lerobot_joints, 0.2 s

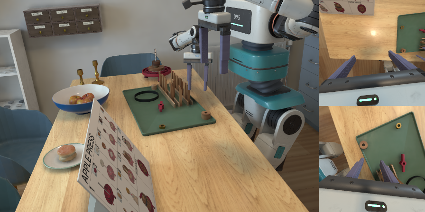R joints 55 34 -68 136 -118 101 36, 306 -70 127, 11 17 -98, 83 -56 0, 63. L joints 117 60 -90 101 108 -110 44, 420 319 356, 0 0 -100, 0 -100 0, 128. Torso joints 377. Base. Camera 863 1198 640, -25 -88 -40, -95 30 -6
{"right_j1.pos": 54.8, "right_j2.pos": 33.6, "right_j3.pos": -68.3, "right_j4.pos": 136.1, "right_j5.pos": -117.8, "right_j6.pos": 101.0, "right_j7.pos": 35.5, "right_grip.pos": 49, "left_j1.pos": 116.7, "left_j2.pos": 60.1, "left_j3.pos": -90.4, "left_j4.pos": 100.7, "left_j5.pos": 108.0, "left_j6.pos": -109.6, "left_j7.pos": 43.9, "left_grip.pos": 100, "t1.pos": 376.5, "forward.pos": 0.0, "left.pos": 0.0, "turn_left.pos": 0.0}

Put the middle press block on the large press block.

{"right_j1.pos": 56.1, "right_j2.pos": 22.7, "right_j3.pos": -75.6, "right_j4.pos": 129.0, "right_j5.pos": -123.2, "right_j6.pos": 99.2, "right_j7.pos": 39.0, "right_grip.pos": 49, "left_j1.pos": 116.7, "left_j2.pos": 60.1, "left_j3.pos": -90.4, "left_j4.pos": 100.9, "left_j5.pos": 108.0, "left_j6.pos": -109.5, "left_j7.pos": 43.9, "left_grip.pos": 100, "t1.pos": 377.1, "forward.pos": -0.1, "left.pos": 0.0, "turn_left.pos": 0.0}
